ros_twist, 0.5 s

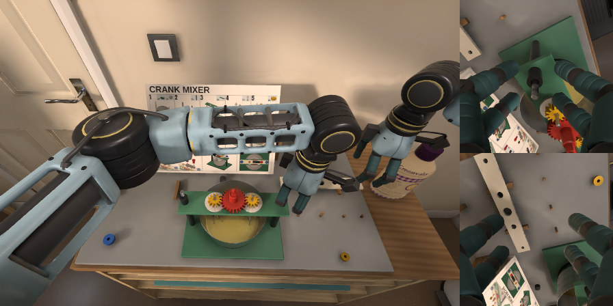R 437 -329 1084, 0 0 -100, -96 29 0, 60, tips 18 -38 131, 19 38 131, -19 38 131, -19 -37 131. L 372 -141 1064, 2 4 -100, -88 47 0, 33, tips 19 24 131, 19 -24 131, -19 -25 131, -19 25 131. Base. Head 0 50. Camera 131 -3 1504, 64 0 -77, 0 -100 0

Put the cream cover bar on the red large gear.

right_twist: {linear: {x: 0.041, y: 0.012, z: -0.081}, angular: {x: 0.00, y: 0.00, z: 0.13}}
right_gripper: {position: 0.060}
right_thumb: {thumb_x: 0.000, thumb_y: 0.000, thumb_z: 0.000}
right_index: {index_x: 0.000, index_y: 0.000, index_z: 0.000}
right_middle: {middle_x: 0.000, middle_y: 0.000, middle_z: 0.000}
right_ring: {ring_x: 0.000, ring_y: 0.000, ring_z: 0.000}
left_twist: {linear: {x: 0.020, y: 0.195, z: 0.052}, angular: {x: -0.02, y: 0.01, z: -0.15}}
left_gripper: {position: 0.033}
left_thumb: {thumb_x: 0.000, thumb_y: 0.000, thumb_z: 0.000}
left_index: {index_x: 0.000, index_y: 0.000, index_z: 0.000}
left_middle: {middle_x: 0.000, middle_y: 0.000, middle_z: 0.000}
left_ring: {ring_x: 0.000, ring_y: 0.000, ring_z: 0.000}
cmd_vel: {linear: {x: 0.000, y: 0.000}, angular: {z: 0.000}}
head: {pan: 0.00, tilt: 0.00}
